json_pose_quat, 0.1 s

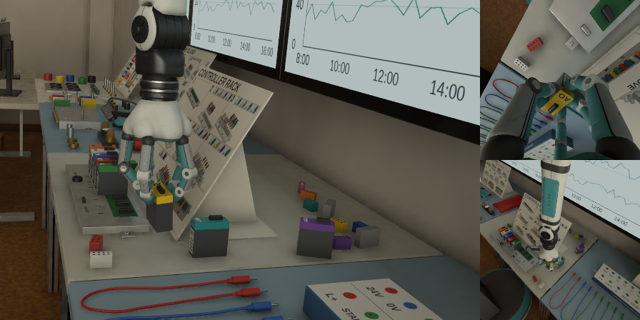R 295 -318 881, 2 -5 -100, 98 -17 3, 29, tips 0 -17 146, 23 -7 145, 12 17 146, -15 26 145, -25 -10 144. Base. Camera 124 -1185 1160, 32 92 -24, 95 -31 9
{"arm": {"position": [0.295, -0.318, 0.881], "rotation": [0.024, 0.765, 0.643, -0.007], "gripper": 0.029, "thumb": [0.000, -0.017, 0.146], "index": [0.023, -0.007, 0.145], "middle": [0.012, 0.017, 0.146], "ring": [-0.015, 0.026, 0.145], "little": [-0.025, -0.010, 0.144]}, "base": [0.000, 0.000, 0.000]}

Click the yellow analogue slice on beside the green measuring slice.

{"arm": {"position": [0.285, -0.308, 0.870], "rotation": [0.030, 0.756, 0.653, -0.040], "gripper": 0.014, "thumb": [0.002, -0.003, 0.138], "index": [0.006, 0.000, 0.136], "middle": [0.008, -0.009, 0.131], "ring": [-0.016, 0.006, 0.138], "little": [-0.018, 0.005, 0.138]}}
